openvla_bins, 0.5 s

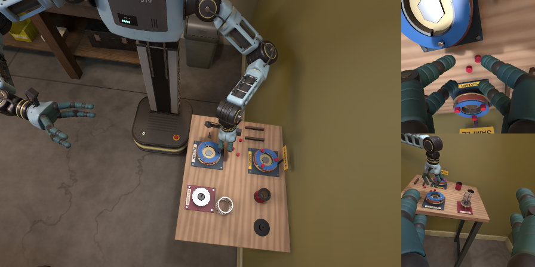R -364 -27 645, 96 29 3, -19 70 -69, 112, tips 19 -66 131, 19 66 131, -19 66 131, -19 -66 131. L 114 39 901, 11 49 86, 33 -84 44, 29, tips 19 22 130, 19 -23 130, -19 -21 131, -19 22 130. Base. Camera 906, 9 -43 -90

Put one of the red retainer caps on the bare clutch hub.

128 128 128 128 128 128 255 128 128 128 128 128 128 128 128 128 128 128 128 148 134 149 118 151 129 53 128 130 129 128 125 130 128 125 130 128 132 130 128 128 128
